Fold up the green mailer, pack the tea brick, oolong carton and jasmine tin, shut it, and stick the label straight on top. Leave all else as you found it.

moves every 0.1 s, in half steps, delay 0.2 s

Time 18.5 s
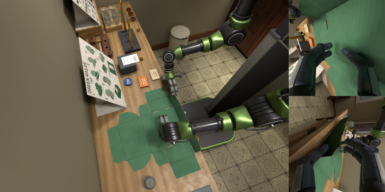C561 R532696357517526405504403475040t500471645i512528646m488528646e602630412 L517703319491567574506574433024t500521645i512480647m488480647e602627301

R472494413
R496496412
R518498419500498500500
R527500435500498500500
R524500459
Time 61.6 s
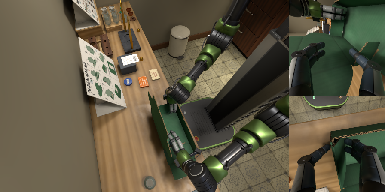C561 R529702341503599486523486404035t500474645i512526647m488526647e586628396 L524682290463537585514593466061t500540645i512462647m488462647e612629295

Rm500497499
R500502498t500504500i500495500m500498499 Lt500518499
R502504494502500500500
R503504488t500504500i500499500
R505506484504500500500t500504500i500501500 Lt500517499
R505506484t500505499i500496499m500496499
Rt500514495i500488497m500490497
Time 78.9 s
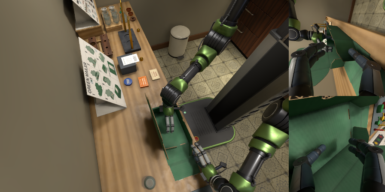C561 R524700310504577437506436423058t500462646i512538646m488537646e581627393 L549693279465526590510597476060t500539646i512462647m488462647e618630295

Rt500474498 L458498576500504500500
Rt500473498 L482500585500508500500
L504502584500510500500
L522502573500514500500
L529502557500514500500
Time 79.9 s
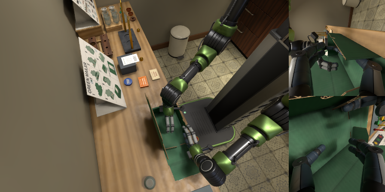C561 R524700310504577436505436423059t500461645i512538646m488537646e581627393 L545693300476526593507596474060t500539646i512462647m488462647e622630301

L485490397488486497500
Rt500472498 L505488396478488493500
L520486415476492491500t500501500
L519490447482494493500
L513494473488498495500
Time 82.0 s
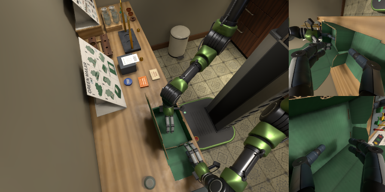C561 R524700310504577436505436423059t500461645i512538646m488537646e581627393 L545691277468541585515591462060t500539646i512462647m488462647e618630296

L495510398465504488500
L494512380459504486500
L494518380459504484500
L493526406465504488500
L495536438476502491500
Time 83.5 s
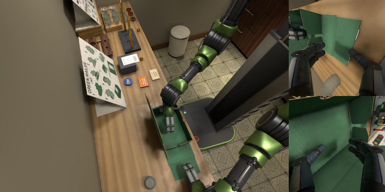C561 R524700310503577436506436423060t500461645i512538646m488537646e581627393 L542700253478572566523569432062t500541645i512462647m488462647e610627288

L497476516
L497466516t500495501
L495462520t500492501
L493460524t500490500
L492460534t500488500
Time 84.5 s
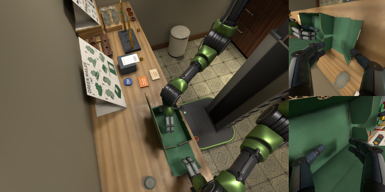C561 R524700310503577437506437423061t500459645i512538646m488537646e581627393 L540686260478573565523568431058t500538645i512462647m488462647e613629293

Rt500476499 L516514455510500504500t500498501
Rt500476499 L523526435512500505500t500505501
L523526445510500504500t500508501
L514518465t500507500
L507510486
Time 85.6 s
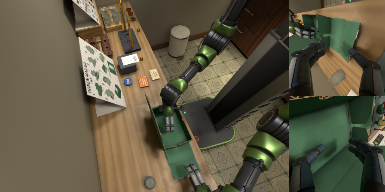C561 R524700310503577437506437423060t500460645i512538646m488537646e581627393 L544690251477567570521574436060t500539646i512462647m488462647e610627287

L502530498504500502500
L504548494508500502500
L504556494510500504500
L500546502512498503500
Rt500477500 L497528518512498505500
L494506538512500505500
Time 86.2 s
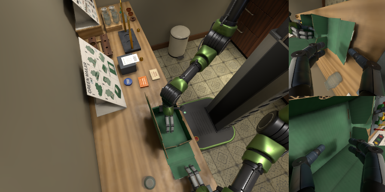C561 R524700310503577437506437423060t500460645i512538646m488537646e581627393 L544697251476563573520577440060t500539646i512462647m488462647e608626283

Rt500478500 L495490554514500505500
L503466562516500505500
L511444564518500505500
L509426562520500507500
L503416564524500509500
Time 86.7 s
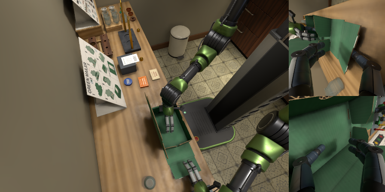C561 R524700310503577437506437423060t500461646i512538646m488537646e581627393 L544696260473555579518584448060t500539646i512462647m488462647e611628287

L491418568531500511500
Rt500478499 L484426575535500510500
L480444579539502512500
L478460581541502514500t500499500
L479476569539500512500t500499500
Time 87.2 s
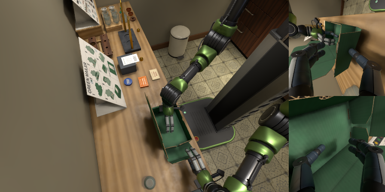C561 R524700310503577437506437423060t500461646i512538646m488537646e581627393 L543680273470537588512593465060t500540646i512462647m488462647e616629293

L485488555533500510500
L490494533
L495498516510500504500
hold
hold
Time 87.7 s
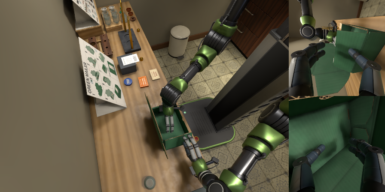C561 R524700310503577437506437423060t500461646i512538646m488537646e581627393 L540675285469515594505599486060t500539645i512462647m488462647e616629294

hold
L502508494504500502500t500496500i500504500m500504500
L505516488508500504500t500489500i500512500m500512500
L511530477514500505500t500494499i500505499m500505499
L517540473518500505500t500486497i500511498m500511498
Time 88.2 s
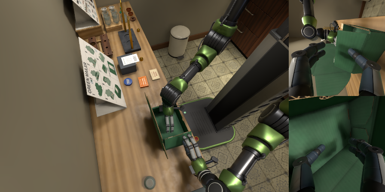C561 R524700310503577437506437423060t500461646i512538646m488537646e581627393 L540676285468512594504599488051t500534646i512466647m488466647e615629293

L521548477520500505500t500479494i500517496m500517496
Rt500478498 L521548487518500505500t500479494i500518496m500518496
L520544497516500505500i500513497m500513497
L514536501510500504500t500517506i500491503m500491503
L510526504t500524508
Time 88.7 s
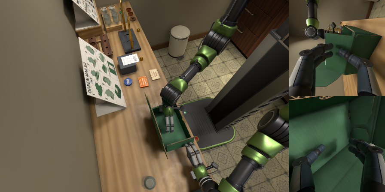C561 R524700310503577437506437423060t500461645i512538646m488537646e581627393 L544685281468498595500600502005t500508639i512487643m488487643e611627286

L502516506496500498500t500526507
Rt500479500 L499512512482500495500t500517503
L495508518467500490500
L493506522455500484500t500504500
L493502522447500483500t500500499
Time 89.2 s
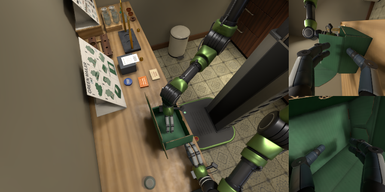C561 R524700310503577437506437423060t500461645i512538646m488537646e581627393 L545689282469504595501600496045t500537647i512475646m488475646e612628287

L493500522443500481500t500497499
L493498518443500481500t500493498i500505499m500505499
L493500516443498481500t500483495i500512497m500511497
Rt500479500 L495502516443498481500t500476492i500519494m500517494
Rt500479501 L495504516443500481500t500481494i500514496m500512496
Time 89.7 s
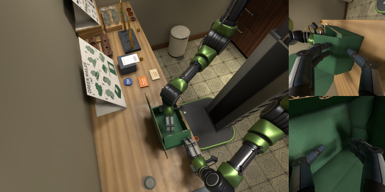C561 R524700310503577437506437423060t500461645i512538646m488537646e581627393 L544690285472544585515590458035t500530645i512477646m488478646e621630300

L495508518443500481500t500506503i500492502m500490503
L495512518443500481500t500513506i500487504m500485505
L493516518443500481500t500514506i500485504m500484505
L493520516441500481500t500505502i500491502m500490502
Ri500504500 L493524518441500481500t500501500
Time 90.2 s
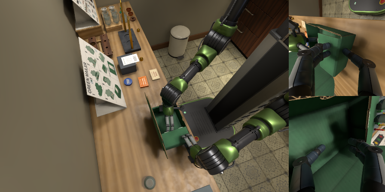C561 R524700310503577437506437423056t500462646i512534646m488537646e581627393 L543691288480577560525563427038t500527646i512472647m488471647e627630305

Rt500477500i500507501 L495532516443500481500m500499500
Ri500506501 L495532514445500481500i500502500m500502500
Rt500477499 L496538510453500484500i500503500m500504500
Rt500477499i500501500 L496538508463500486500i500504500m500505500
Ri500499499 L498534504475500489500i500505500m500505500
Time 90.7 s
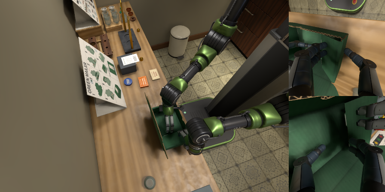C561 R524700310503577437506437423059t500462646i512539647m488537646e581627393 L542697290491596525531527409042t500527646i512469647m488468648e627631305

Rt500477499 L498528502484500493500m500505499
Ri500499500 Li500504499m500505499
Li500503499m500504499
L500504500i500503499
hold
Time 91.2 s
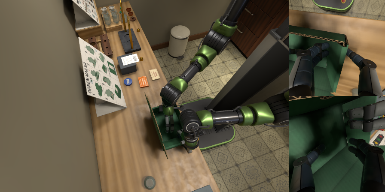C561 R524700310503577437506437423059t500461646i512538647m488537646e581627393 L542702290496599513532514406037t500527646i512474647m488473647e624630305

hold
Rt500477498 L500502502t500494500i500501500m500501500
L500504502498500500500i500499500
L498504506t500498500i500499500m500501500
Rt500477499 L498506508496500498500t500492497i500507498m500507498
Lt500484493i500514496m500514496
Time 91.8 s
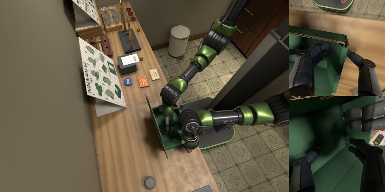C561 R524700310503577437506437423060t500461645i512538647m488537646e581627393 L542702290495599513532514406034t500525646i512474647m488474647e624630305

L498504506t500477491i500518495m500518495
Lt500478491i500512496m500513496
L496500508t500477491i500507498
Lm500508498
Rt500478500
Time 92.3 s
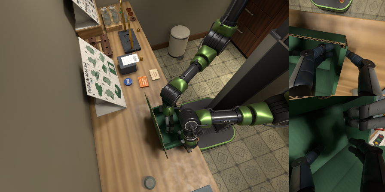C561 R524700310503578437506437423061t500460645i512538647m488537646e581627393 L543703290496599511532511406021t500522644i512485644m488484644e623630305

Lt500479492
hold
Rt500479500 L496500506
L496500504
L498500502t500478491
Rt500479500 L498500500
L498502498i500507498
Rt500479500 L500502498m500509497
L500502496t500480492i500508498m500510497
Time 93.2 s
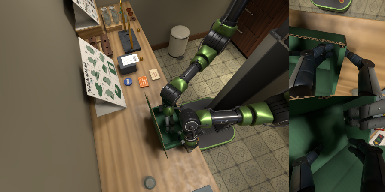C561 R524700310503577437506437423060t500461645i512538647m488537646e581627393 L543703290496599511532512406020t500520644i512484644m488483645e623630305

L500502494
L500502494
L500502494
L500502492t500483493i500511497m500512496
L502504492
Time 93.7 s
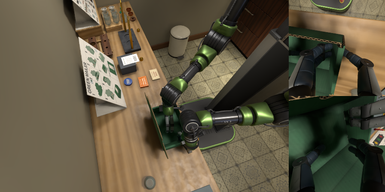C561 R524700310503577437506437423060t500461645i512538647m488537646e581627393 L543703289496599512532512406019t500518643i512482645m488481645e624630305

L502504492
Lt500485493i500513496m500514495
hold
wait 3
L500504494500500500500
L500502492504500502500
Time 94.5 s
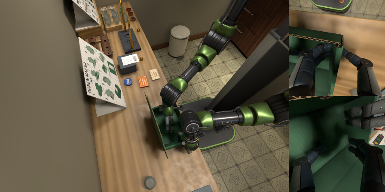C561 R524700310503577436506436423059t500461646i512538647m488537646e581627393 L543703289496599512532513406019t500516643i512481645m488480645e624630305

L502502490510500504500
Rt500477500 L502502490516500505500
L501502488522500507500t500487495i500515495m500516495
L501500488524500509500
L501500488524500509500
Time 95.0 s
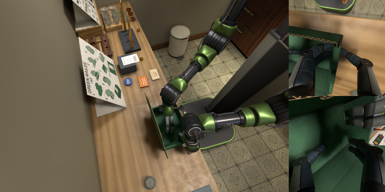C561 R524700310503577436506436423060t500461646i512538647m488537646e581627393 L543703288494598521531522408019t500515643i512480646m488479646e625631305

L502500490520500507500
L502500490514498505500t500490496i500517493m500518493
Rt500477499
L500498494
hold
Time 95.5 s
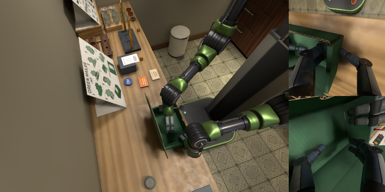C561 R524700310503577437506436423060t500461646i512538647m488537646e581627393 L543703288489594534530535411016t500513642i512481646m488480646e626631305

Lt500492497
Lt500489496i500516494m500518493
hold
hold
hold
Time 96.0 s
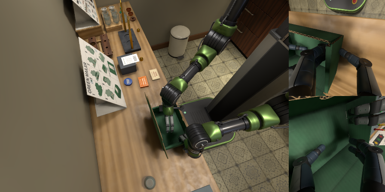C561 R524700310503577437506437423060t500461646i512538647m488537646e581627393 L543703288489593534530535412011t500512642i512484645m488484645e626631305

L500498496494500498500m500515494
Rt500477498 L498498498488500497500
L498498500478500493500
L498498502472500491500
L498500502469500489500t500488496i500514495m500516494
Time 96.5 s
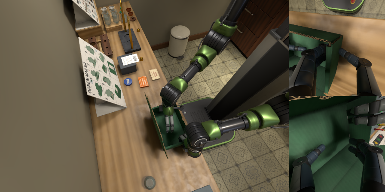C561 R524700310503577437506437423060t500461645i512538647m488537646e581627393 L543703288491595528531530410010t500512642i512485644m488485645e626631305

Rt500478499 L498502502469500489500
L498502500478500493500m500515494
Lt500487494
L500504496498500498500t500486494m500513495
L500504496506500502500
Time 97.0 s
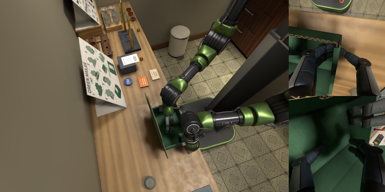C561 R524700310503577436506436423060t500461645i512538647m488537646e581627393 L543703288496599511532512406010t500513644i512487644m488486644e624630305

Rt500478500 L500502494514500505500
L502502492522500507500
L502502490526500509500
L502502490529500511500
L502500492524500509500
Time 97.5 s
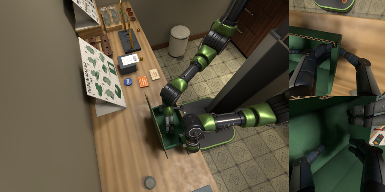C561 R524700310503577436506436423060t500461645i512538647m488537646e581627393 L543703288493597521531522408009t500512643i512487644m488486645e625631305

L500500494520500507500t500489495m500514494
Lt500488495i500515494m500516494
L500498496
hold
hold
